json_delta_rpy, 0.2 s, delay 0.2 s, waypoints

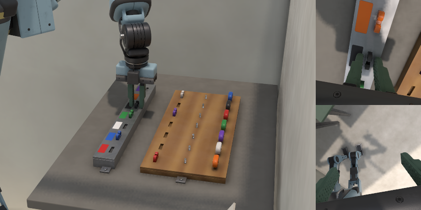R 331 -320 332, 0 0 -100, 0 -100 0, 110. L 285 476 43, 0 0 -100, 83 55 0, 20. Base. Camera 1327 -462 720, -64 63 -44, 70 72 1

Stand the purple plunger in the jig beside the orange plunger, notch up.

{"right": {"position": {"x": -0.1, "y": -0.2, "z": 0.1}}, "left": {"position": {"x": 5.1, "y": 3.7, "z": 17.8}, "rotation": {"roll": 0.0, "pitch": 0.0, "yaw": 0.1}}}
